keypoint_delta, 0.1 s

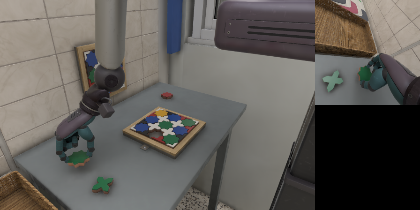R -221 386 438, 0 100 0, -93 0 -36, 27, tips 15 17 124, 16 74 126, 7 44 68, -9 40 60, -21 40 55. Base. Camera 449, 0 47 89, 100 1 0

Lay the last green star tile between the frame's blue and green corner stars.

R554498539485500496515500504t501515497i501485497m500500498r500500498l500500499 B500500500
